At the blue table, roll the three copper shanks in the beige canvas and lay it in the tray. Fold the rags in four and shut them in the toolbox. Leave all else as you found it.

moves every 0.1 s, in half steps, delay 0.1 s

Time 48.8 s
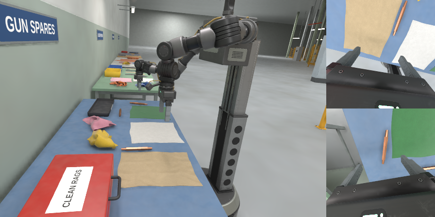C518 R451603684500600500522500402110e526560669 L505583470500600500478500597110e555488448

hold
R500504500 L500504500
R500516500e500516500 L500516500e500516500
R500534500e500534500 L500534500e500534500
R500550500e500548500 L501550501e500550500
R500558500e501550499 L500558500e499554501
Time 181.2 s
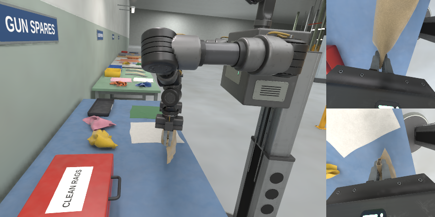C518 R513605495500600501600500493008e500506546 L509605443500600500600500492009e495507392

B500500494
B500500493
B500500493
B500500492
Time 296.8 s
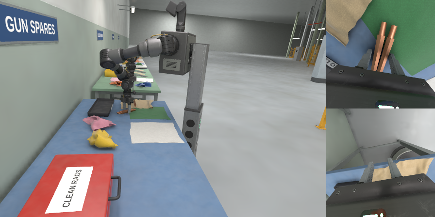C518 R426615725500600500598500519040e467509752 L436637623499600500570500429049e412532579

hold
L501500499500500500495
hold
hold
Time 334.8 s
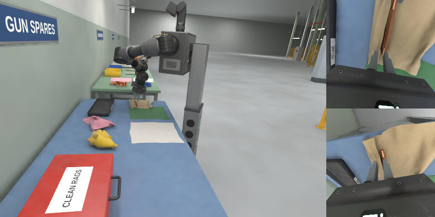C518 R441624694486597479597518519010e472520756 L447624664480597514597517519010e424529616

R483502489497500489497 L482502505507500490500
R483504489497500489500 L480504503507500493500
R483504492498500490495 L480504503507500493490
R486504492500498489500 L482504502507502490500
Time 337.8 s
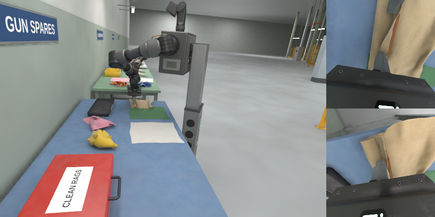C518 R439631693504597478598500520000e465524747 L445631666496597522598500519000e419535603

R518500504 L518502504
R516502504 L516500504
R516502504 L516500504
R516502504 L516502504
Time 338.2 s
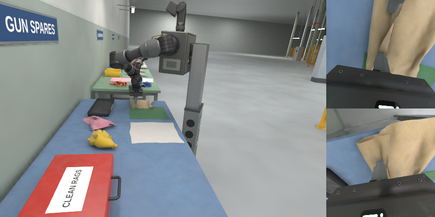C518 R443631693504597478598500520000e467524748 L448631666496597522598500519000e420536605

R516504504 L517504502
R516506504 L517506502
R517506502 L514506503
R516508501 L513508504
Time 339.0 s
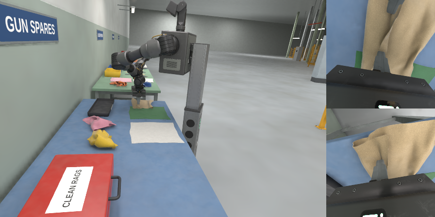C518 R448632695504597478598501520000e469526752 L454632668495597523598500519000e423539608

R507516501 L504518501
hold
hold
L500518500
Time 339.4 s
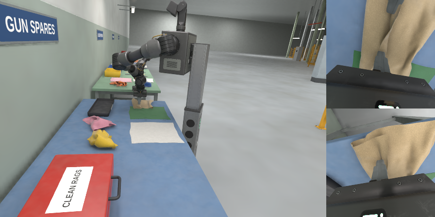C518 R449633695503597478598501519000e470526752 L455632668495597523598501519000e423539608

hold
hold
R500510500 L500514500
R500508500 L497510500
R494506500 L493508499
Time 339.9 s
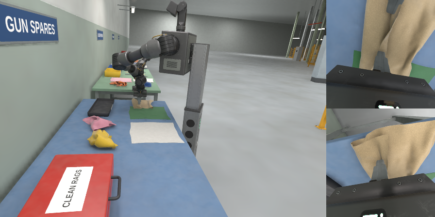C518 R449633695503597478598501519000e470526752 L455632668495597522598501519000e423539608

R490504499 L489506497
R484502496501500499500 L484506496e494494494
R480502495 L479506496
R480502495 L479504496
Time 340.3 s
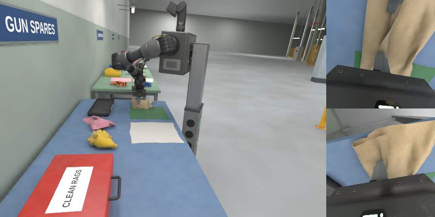C518 R447632694504598478598500520000e469526751 L453632667495597522598500519000e422538607

R484502496 L482504496
R489500497 L486502497
R492496500 L490498496
R494490500 L493492496
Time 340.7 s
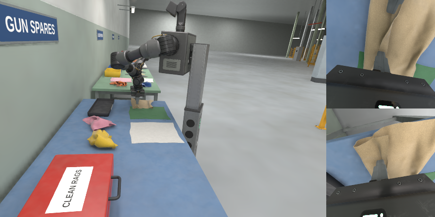C518 R445632694504598478598500520000e468525749 L450632667496597522598500519000e421537606

R496484502 L496488496
R497478503 L497484497
R497478503e497478503 L498482496
R497480503 L498482496
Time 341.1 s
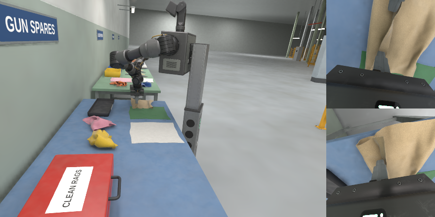C518 R444629694504598478598500519000e467522750 L449630666496597522598500519000e420535605

R499486501 L499486499
L499494499
L500498500
R500500500
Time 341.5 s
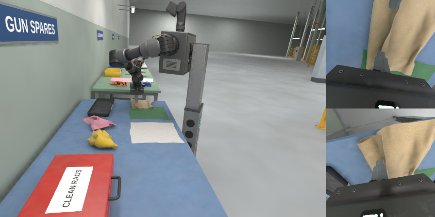C518 R444626695504598478598500520000e467521751 L449627666496597522598500519000e419534605

hold
hold
hold
hold
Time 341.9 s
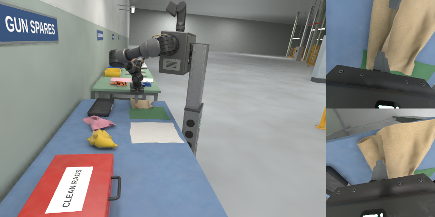C518 R444626695504598478598500520000e467520751 L449627666496597522598500519000e419534605

hold
R503500500500500500510 L503500500500500500510
R516496507503500500507 L513496504499500499508
R531492516503500500513 L526492508496500499517
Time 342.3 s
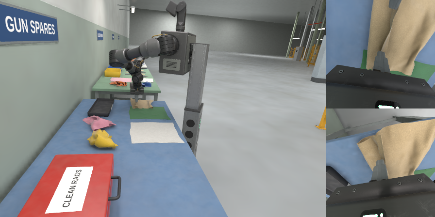C518 R445626695504598479598500520010e468520751 L450627666496598522598500519002e420534605

R549490527504500501500 L541490515494500500500
R562492534506500503509 L553490517494500500522
R572494535507500501500 L558492520493500499500
R571498532507500501507 L557496519491500497509e534498557
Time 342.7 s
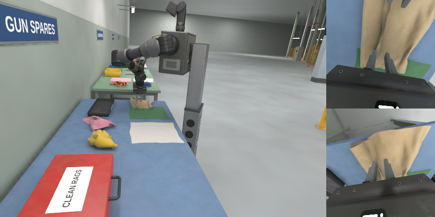C518 R454625700503598482598501520022e474519758 L457625668496598519598500519028e424534614

R570502531507500501500 L554502519493500499500
R569508530507500501508e543518536 L553506517493500499509
R570516531506500500500e547526534 L553514517493500499500
R567522528506500500503e543528527 L553518517493500499504
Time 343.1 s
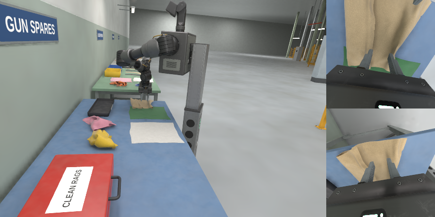C518 R469626707502599487598500519037e482522765 L469626673498599513598500519046e431535624

R556522523506500500500 L544520515
R539516515 L530514509497500500500
R520510505503500500500 L513510504
R507504501
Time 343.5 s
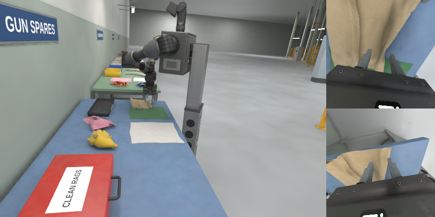C518 R478629710502599489598500519040e487525768 L476629675498599510598500519050e437538629

L500500500
hold
hold
R500504500 L499506499
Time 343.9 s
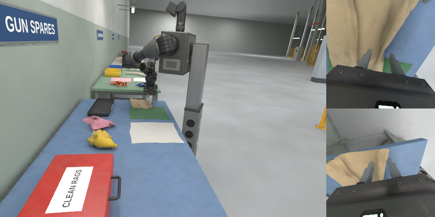C518 R478629710502599490598500519040e487525768 L476629675498599510598500519050e437538629

R497510500 L496512499
R497518500 L494518500
R497522500 L494520500
R497524500 L496524499
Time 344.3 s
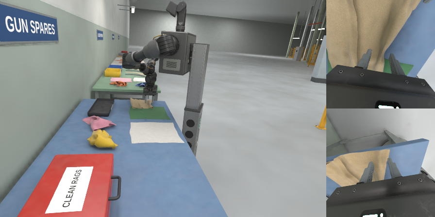C518 R477632710502599490598500519040e487527767 L475632675498599510598500519050e437540628

R497524500e510526498 L496524499e503524489
R499520499e514526503 L496518499e504526487
R499514499e514522503 L496514499e503524489
Le501514493
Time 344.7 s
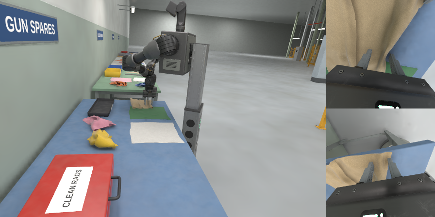C518 R477636710502599490598500519040e489532767 L474636675498599510598500519050e438544626

hold
R499500501
hold
hold
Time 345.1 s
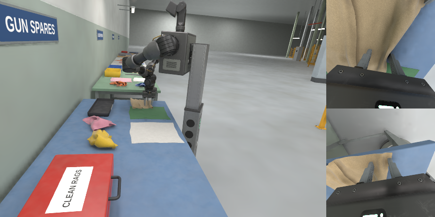C518 R477637710502599490598500519040e489532767 L474637675498599510598500519050e438545625

hold
L500500500499500499500
R501502499 L500502500
R501504499 L501504501
R501506499 L501506501
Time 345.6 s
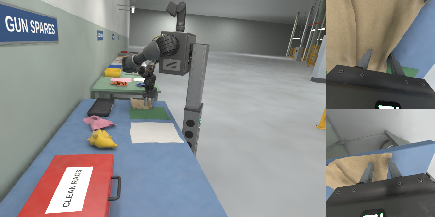C518 R477637710502599490598500519040e489532767 L474637675498600510598500519051e438545626

L500506500
L500506500500500500497
R500506500500500500494 L500506500501500499495
L500504500
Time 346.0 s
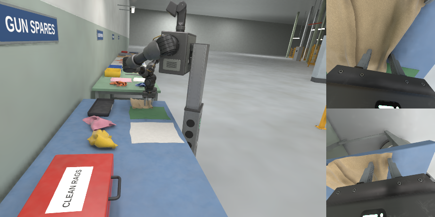C518 R477637710502599490598500519040e489532767 L474637675497599510598501519048e438545626

R500504500
hold
R500504500499500501497 L500504500500500500495
hold
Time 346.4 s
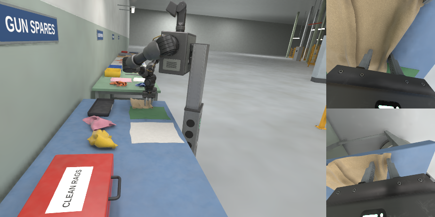C518 R477637710502599490598500519031e489532767 L474637675497599510598501519041e438545626

L501504501500500497497
L501504501500500497500
R500504500500500500496 L501506499500500497496
hold
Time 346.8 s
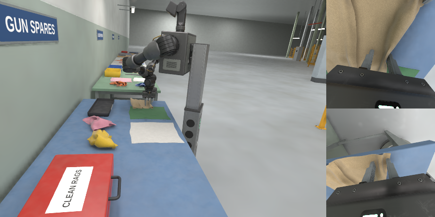C518 R477637710502599490598500519027e489532767 L474637675498599510598500519035e438545626

L503504500
hold
R500504500500500500495 L503504500501500499494
hold
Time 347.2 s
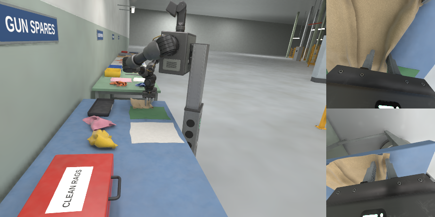C518 R477637710502599490598500519022e489532767 L474637675498599510598500519029e438545626

L501506499
hold
R500506500499500501496 L501504499499500499495
hold
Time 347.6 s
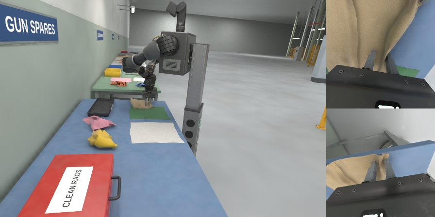C518 R477637710502599490598500520019e489532767 L474637675497599510598501519024e438545626

R499504501
L503506500
R499504501500500500496 L501506501501500499494
R500504500
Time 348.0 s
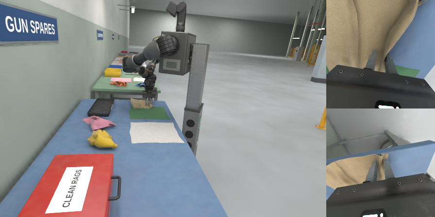C518 R477637710502599490598500520015e489532767 L474637675497599510598501519019e438545626

L503504500
hold
R500506500500500500496 L503504500500498497495
hold
R500504500 L501506499
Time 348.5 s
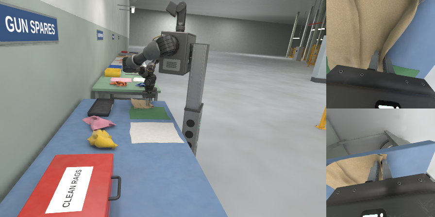C518 R477637710502599490598500520011e489533767 L474637675498599510598500520014e438545625

hold
R500504500499500501497 L501506499500500500495
L501504499
hold
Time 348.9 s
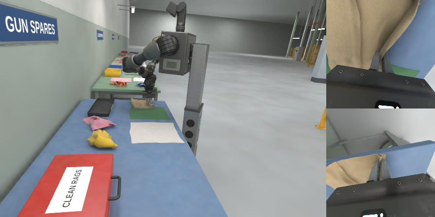C518 R477637710502599490598500520007e489533767 L474637675497599510598500520009e438545626

hold
R499506501500500500497 L500506500499500499497
hold
R500504500500500500504 L500504500500500500503
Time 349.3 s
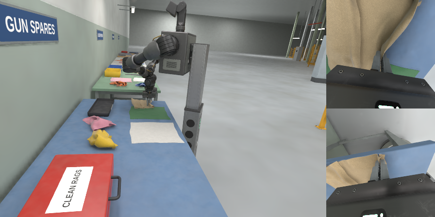C518 R477637710502599490598500519003e489533767 L474637675498599510598500520005e438545626

hold
R500504500500500500495 L499504499500500500495
L499506499
R500506500
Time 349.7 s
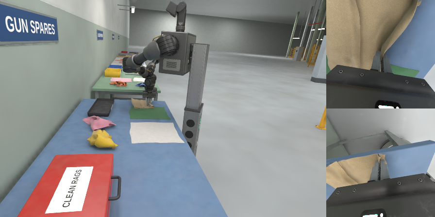C518 R477637710502599490598500519003e489533767 L474637675498599510598500520004e438545626

hold
R500504500 L499504499
hold
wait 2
R499496501499500499500 L497500500500500497500
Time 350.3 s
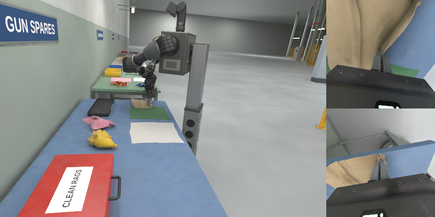C518 R477637710502599490598500519002e489533767 L474637675498599510598500520004e438545626

R497484500500500497500 L497492500
R493472499501500496500 L496484499501500496500
R490462496501500496500 L494476497
R487458496500500494500 L493476496501500496500
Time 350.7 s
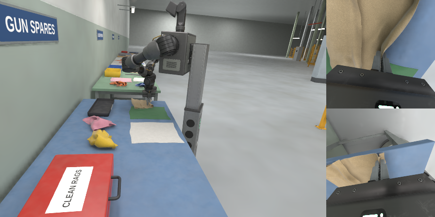C518 R475631710504599490598498519002e487529767 L473634674500599511598498519004e436544624

R487458496500500494500 L491476497501500496500
R484460496500500494500 L489476497501500493500
R480462495501500496500 L486476497501500493500
R477462495501500496500 L484476496501500493500
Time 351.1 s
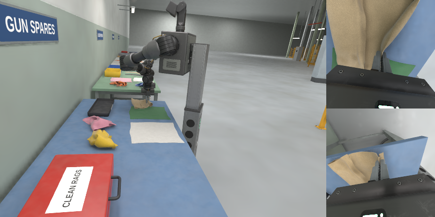C518 R473624709507599490598495519002e484524766 L471630674504599511598494520004e433541622

R473464494501500496500 L483478495501500493500
R473468494501500493500 L480480495501500493500
R470470494 L480482495501500493500
R469474492501500496500e474472484 L480484495501500493500
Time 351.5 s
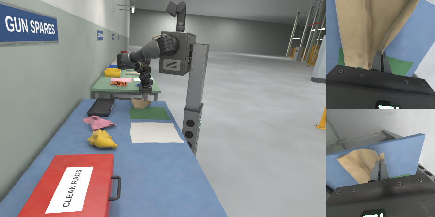C518 R467617708511599491598491519002e479518764 L467625673509599512597489519004e429539618

R467476494501500496500 L480486495503500491500
R466478492501500496500 L479486496503500491500
R463478492501500496500 L479488493503500491500
R459480491501500496500 L477488495500500492500
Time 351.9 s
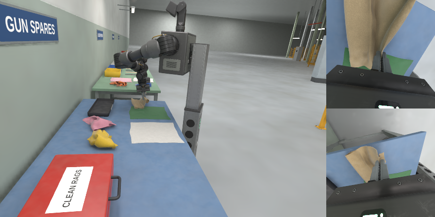C518 R461613707513599491598489519002e475514760 L464623672513598514597484519004e425537613

R459482491 L477490495500500492500
R459484491500500497500 L477492495501500493500
R459486491500500497500 L476494493503500491500
R459490491501500496500 L476494493503500491500
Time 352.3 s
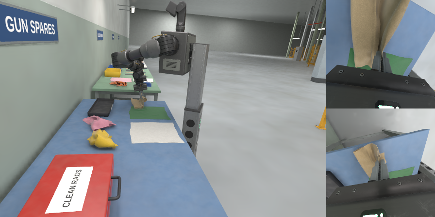C518 R453610705515598492597487519002e470512755 L459621671518597515596479519004e422536609

R459494491501500496500 L477496495501500490500
R459500491501500496500 L477500495501500490500e488494480
R459504491500500494500 L477504495503500489500
R459510491501500493500 L476506493503500489500
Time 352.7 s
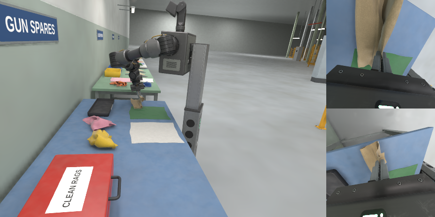C518 R443610703519598492597482519002e465511749 L454621671526595516594471519004e420535605

R459514491501500493500 L477508492503500489500
R459516491503500494500 L477508492501500490500
R460518492503500494500 L477510495501500490500
R463522492503500494500 L479510496503500489500
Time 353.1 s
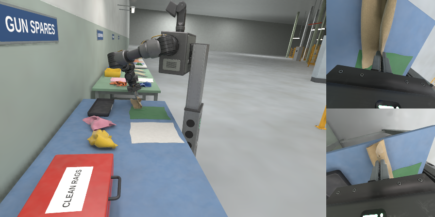C518 R436613702523597493596478519002e459514741 L450622669532593517592465518004e419536601

R467524494501500493500 L482512496503500489500
R473526494 L486510495501500490500
R476526493501500496500 L487510496501500493500
R480530495 L489512497501500493500
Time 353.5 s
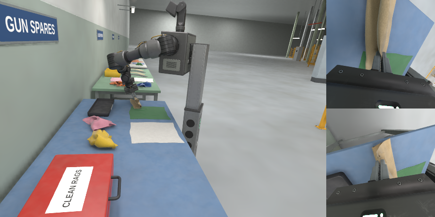C518 R431618700527596494595475518002e455518732 L446624669538591518589459518004e418538599

R482532496500500497500 L490512499501500493500
R483536498501500499500 L491514497
R486540497501500496500 L491512497501500496500
R487544496 L491514497501500496500
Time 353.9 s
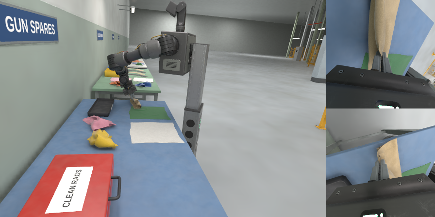C518 R427626700530595494594472518002e453523725 L444627668541589519588455518004e419540599

R490544496 L493514499501500493500
R494538497501500499500 L496512499
R497528500 L500508500
R499516501 L500504500
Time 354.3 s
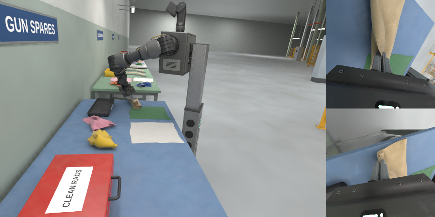C518 R426633699531595495594471518002e452529718 L444629668544588519587453517004e420541600

hold
hold
hold
R500500500500500500512 L500500500501500499510
hold
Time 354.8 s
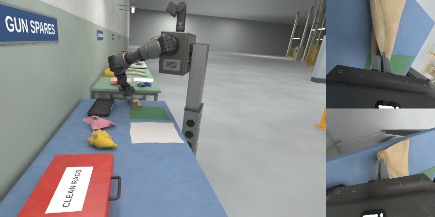C518 R426633699530595495594471518002e452530717 L443629668544588520586453517004e420541600

hold
hold
hold
hold
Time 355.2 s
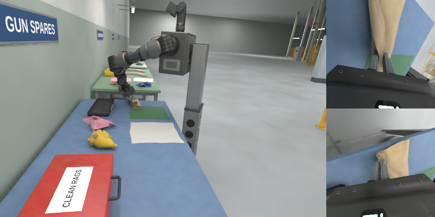C518 R426633699530595495594471518014e452530717 L443629668544587520586452517014e420541599

hold
hold
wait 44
R496498499 L496498499
R489500497 L487496496499500501500
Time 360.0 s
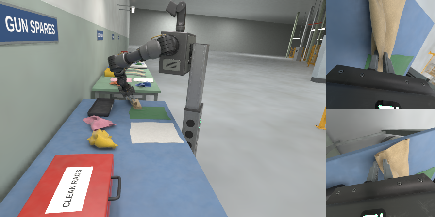C518 R425633699531595495594471518014e452530717 L443629668544587520586452517014e420541599

R480500495 L477496495
R477502492 L473498494
R474500492501498501497 L472500492499502501500
R476500493500498503509 L469502492497502506500
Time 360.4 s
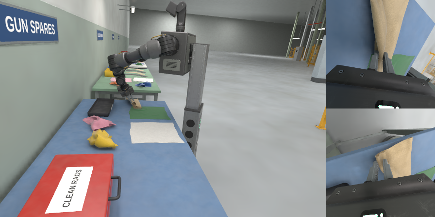C518 R421633698531595495594471519014e451532710 L438629667544588519587453517014e419540600

R477500495500500506500 L470504494497500509500
R479502496499500507500 L470508494499500510500
R479502496499500507500 L470512494499500510500
R480502495499500507500 L470514494499500510500
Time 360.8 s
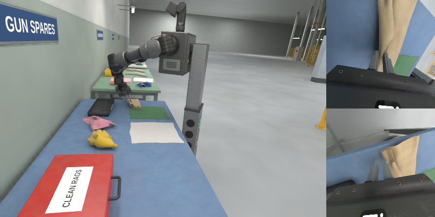C518 R417634697527596495595475519013e450532707 L432630666538591518589459517014e419538600

R484502496 L477512495497500509500
R490500496 L484510496
R496500499499500501500 L493504499
hold
